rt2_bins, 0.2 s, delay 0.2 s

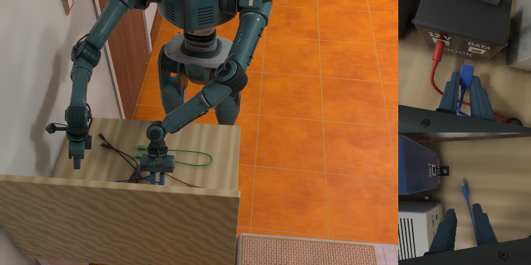R 627 -252 953, 19 -16 -97, -91 -39 -11, 25. L 609 20 865, 53 11 -84, 19 -98 -1, 16. Base. Camera 1355 411 2162, -61 -19 -77, -27 96 -2

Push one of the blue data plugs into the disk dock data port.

0 128 128 128 128 128 128 198 136 125 126 128 128 128 255 128 128 128
